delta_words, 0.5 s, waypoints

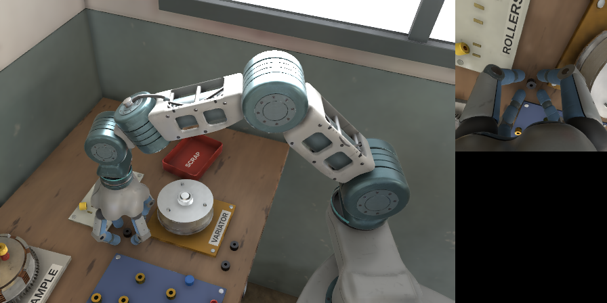R -176 746 531, 0 100 0, 73 0 -68, 39, tips 0 -29 157, 29 0 157, 0 29 157, -29 0 157. Camera 764, 4 69 72, 100 -5 0

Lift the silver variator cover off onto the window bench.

R right 11 up 55 away 4 cw 11 open 1t500499500i500500500m500500500r500500500
